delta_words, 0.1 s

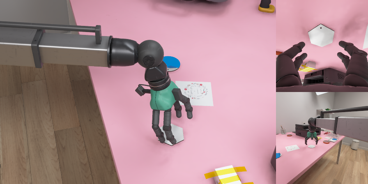R 115 933 821, 33 93 -18, 49 0 87, 92, tips 18 -54 147, 18 54 146, -18 54 146, -18 -54 146. Camera 976, 1 70 72, 100 -1 0

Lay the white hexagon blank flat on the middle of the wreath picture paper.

R down 20 open 1t500500500i500500500m500500500r500500500
